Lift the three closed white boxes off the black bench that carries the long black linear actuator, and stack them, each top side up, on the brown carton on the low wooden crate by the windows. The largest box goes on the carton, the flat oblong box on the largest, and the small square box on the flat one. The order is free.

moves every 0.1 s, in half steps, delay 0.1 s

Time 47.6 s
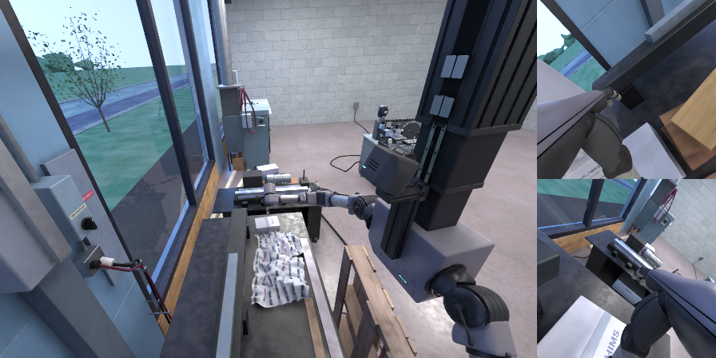C529 R485726551501600493489507599096t515463607i529632604m505634605r481633602l455625582e569681511 L515718238508600500600492506096t515538607i529368604m505366605r481367602l455375581e606699263

R498530489500498500500t500502501i500497503m500497503r500496503l501497504 L510534487500498500500t500501500i500501501m500501501
R495548484t500501501i501500500m500499500r500496503l501497504 L516556482t500502499
R494564478500498500500t500508506i500496503m500497502r501494505l501495506 L520572477500498500500
R494568475502498501500t500502501i500499501m500498501r500500501l500501500 L520578473500498500500
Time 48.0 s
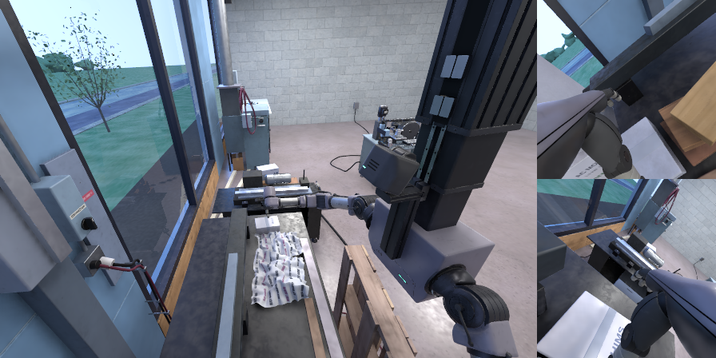C529 R484734548501600492488508599096t515464608i529630607m505631608r482628606l456621586e568689506 L517727235508600501599492507096t515537608i529369606m505367606r481368603l455376582e611701263

R496564479502498501500t500504502i499496504m500496504r500498502l500499501 L517572478500498500500
R497554488i500496504m500496504r500498502l500498502 L511562488500498500500
R499536494t500503502i500498501m500499500 L507544498
R499526494t499515509i500492504m500496502 L507532500
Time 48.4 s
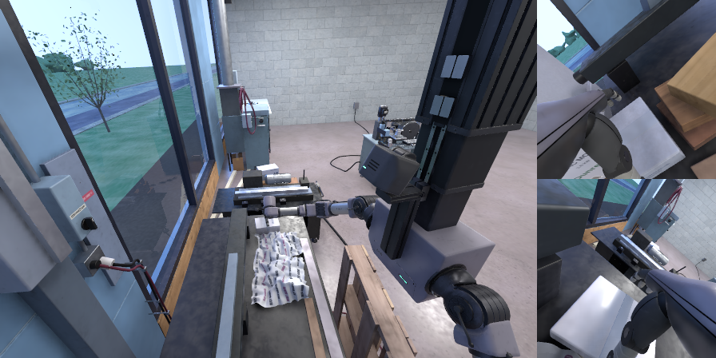C529 R484746545501600493486507599096t515469611i528625611m505626612r482625609l457618591e567696501 L520741231508600501599492508096t515537607i529369606m505367606r481368603l455376582e614703266

R502516494t499500500i500499501m500499502 L508518499
R501508496t500497498m500499502
L500500500
hold
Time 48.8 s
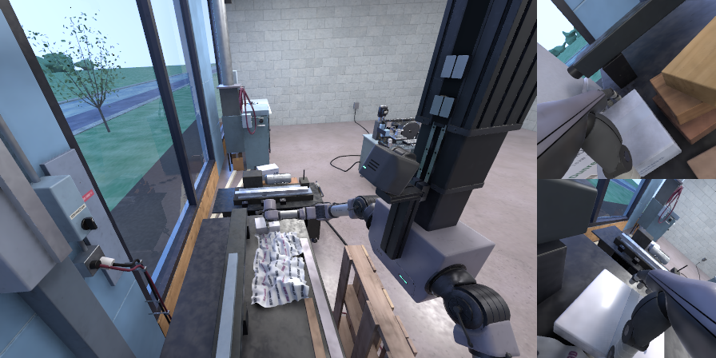C529 R484749544501600493486507599096t515471612i528623613m505625613r482625610l457617592e567697499 L522745231508600501599492509096t515537607i529369606m505367606r481368603l455376582e615704266

hold
Rt500501504i500496503m500496503r500496503l501496504 Lt500499500i500503503m500504503r500504504l500502503
Rt500504505i499495504m500495504r501495504l501495505 Lt500498501i499504504m500505505r501506505l501503504
Rt500505504i499495504m500495504r501495504l501495504 Lt500497502i499505505m500505505r501506505
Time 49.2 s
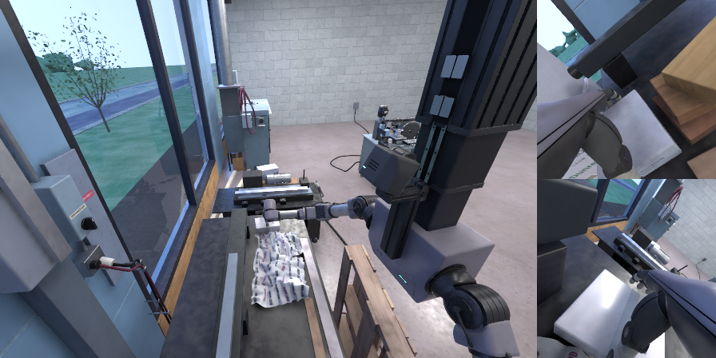C529 R484749544500600493486507599096t515471615i528621614m505623615r482622611l457614594e567697500 L522745231508600501599492509096t515537607i529371607m505370608r481370605l455376584e615704266

Rt500504501i499495504m500495504r501495504l501495504 Lt500495503i500501500m500505504r501506505l501504504
Ri499494504m500495504r501495504l501495503 Lt500495504i500499499m500506504r500501500l501503503
Rt500502500i499494504m500494504r501494504l501495503 Lt499496505m500501500r500499499l500502503
Rt500503501i499494504m500494504r501494503l501495503 Lt499496505l500501502
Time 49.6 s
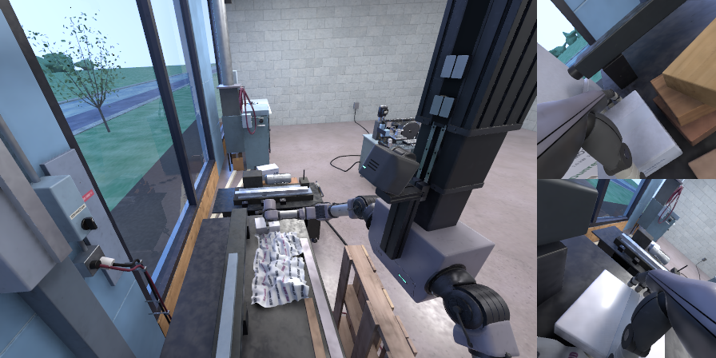C529 R484749544500600493486507599096t515477617i527614619m505616620r483616617l459607599e567697500 L521744231508600501599492508096t516531611i529372608m505374612r482374608l456381589e615704266

Rt500505502i499494503m500494503r501494503l501497503 Lt500495505l501502503
Ri499492504m500494503r501495503l501497503 Lt500495503l501505505
Ri500497501m500494502r500496503l501496503 Lm500501500l501505505
Rt500502501m500495501r500495502l501496503 Lt500498500l501505504
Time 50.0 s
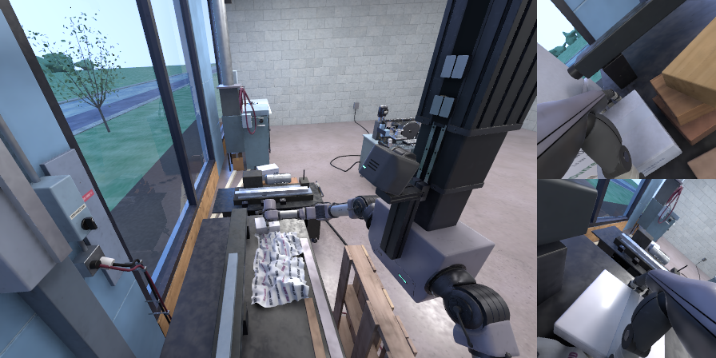C529 R484749544500600493486507599096t515481619i526609623m505608624r484609621l460603602e567697500 L521744231508600501599492509096t515526617i529371608m505373611r482372607l457384593e615704266

Rt499500500i500499500m500495501r501494501l501496502 Ll501505504
Rm500495500r500495500l500499500 Lm500500501l501505504
Rt500509503i500496502m500497501r500498500l500499501 Lm500500501l501504503
Rt500528506i499487504m500494501r500498500 Lm500501500l501505503
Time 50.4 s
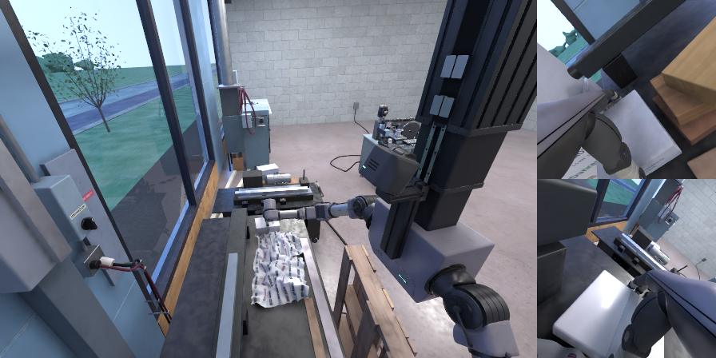C529 R484749544501600493486507599096t515480619i526608623m505604625r484603622l461599605e567697500 L521745231508600501599492509096t515524617i529371608m505372611r482372607l459391598e615704266

Rt501544505i499478504m500489501r500495501l500499501 Lt500501500m500501500l501505503
Rt502547503i498474505m500486501r500493501l500499501 Lt500500501i500503502m500503501r500501501l498491493
Ri498477504m500485501r500492502l500498501 Lt500489505i500508505m500506503r500503501
Ri499478504r500492502l500497501 Lt499473509i499515508m500510504r500504502
